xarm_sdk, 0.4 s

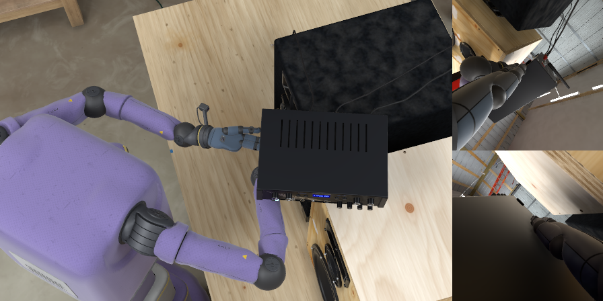R 413 -561 1548, 22 -36 91, 49 -77 -42, 25, tips 46 89 63, 26 130 85, 7 130 85. L 390 -340 1567, 11 -54 83, -18 81 55, 26, tips 51 -88 63, 26 -130 84, 7 -130 84. Camera -371 -827 3275, 36 26 -90, 49 -87 -6
right.set_servo_cartesian([412.5, -561.2, 1547.9, -24.7, 0.3, -147.8])
right.set_gripper_position(256)
right.move_thumb(45.5, 89.3, 63.0)
right.move_index(26.3, 129.8, 84.6)
right.move_middle(7.2, 129.7, 84.6)
left.set_servo_cartesian([389.9, -339.7, 1566.7, 33.7, -0.5, 12.0])
left.set_gripper_position(266)
left.move_thumb(50.9, -88.4, 63.1)
left.move_index(26.3, -129.9, 84.4)
left.move_middle(7.2, -129.9, 84.3)

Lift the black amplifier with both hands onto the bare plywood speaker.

right.set_servo_cartesian([375.9, -568.7, 1541.9, -26.6, 0.2, -152.0])
right.set_gripper_position(103)
right.move_thumb(47.1, 88.7, 63.2)
right.move_index(26.3, 117.7, 95.9)
right.move_middle(7.2, 118.4, 95.9)
left.set_servo_cartesian([366.0, -344.8, 1568.4, 33.8, -0.2, 9.2])
left.set_gripper_position(108)
left.move_thumb(51.4, -88.2, 63.2)
left.move_index(26.3, -118.6, 95.3)
left.move_middle(7.2, -128.1, 86.3)
